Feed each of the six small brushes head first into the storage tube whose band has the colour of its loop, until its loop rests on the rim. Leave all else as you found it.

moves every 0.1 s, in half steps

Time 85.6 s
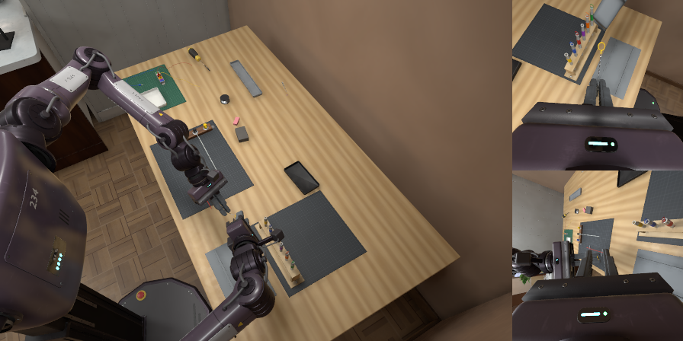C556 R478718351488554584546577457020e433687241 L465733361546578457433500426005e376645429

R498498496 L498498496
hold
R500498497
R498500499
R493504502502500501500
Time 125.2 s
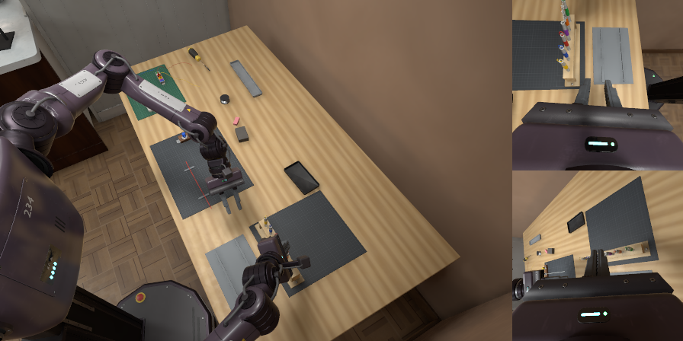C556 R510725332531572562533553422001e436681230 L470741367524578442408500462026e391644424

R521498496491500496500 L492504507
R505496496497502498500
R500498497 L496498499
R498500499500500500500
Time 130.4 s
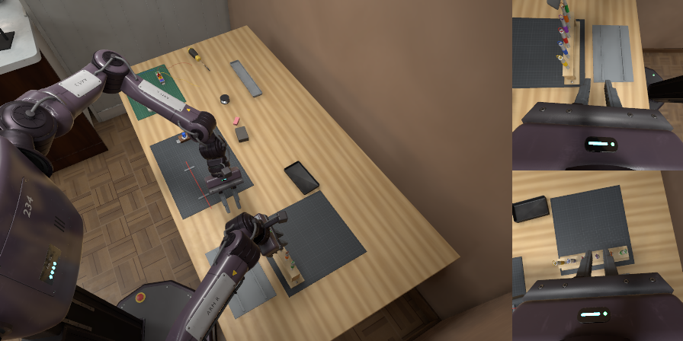C556 R508737340549585520539500408020e444674249 L469741368524578442408500462026e391644424

R483446452e500506460
R483468450
R485486456
R489496469
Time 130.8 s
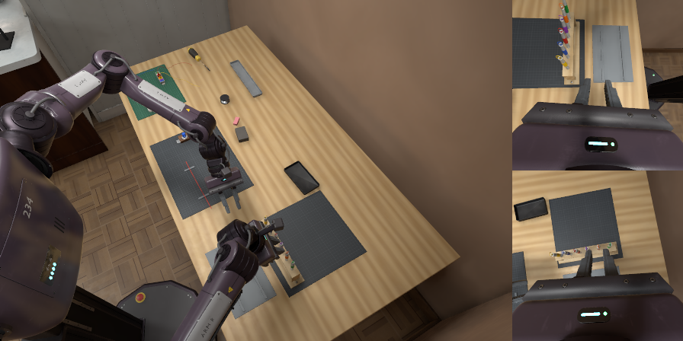C556 R504728331549585521539500408020e443676239 L469741368524578442408500462026e391644424

R493500480
hold
R498498496
hold
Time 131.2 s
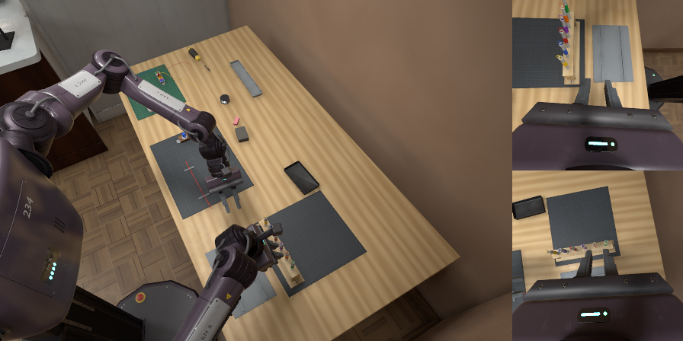C556 R504728328549585520539499408020e442677237 L469741368524578442408500462026e391644424

hold
hold
hold
hold
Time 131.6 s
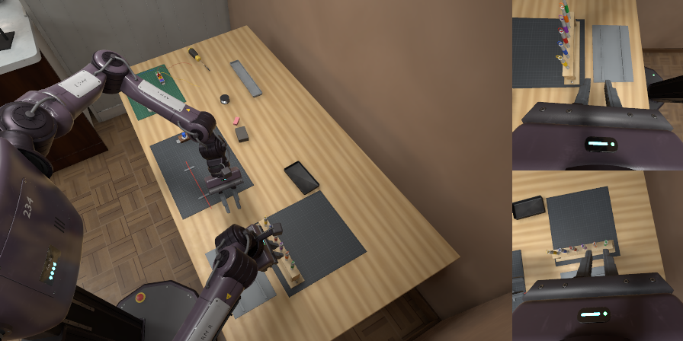C556 R504728328549585520539499408020e442677237 L469741368524578442408500462026e391644424

hold
hold
hold
hold
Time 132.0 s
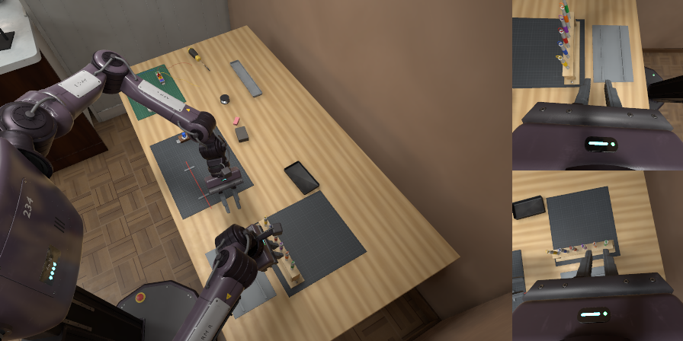C556 R504728328549585520539499408020e442677237 L469741368524578442408500462026e391644424

done
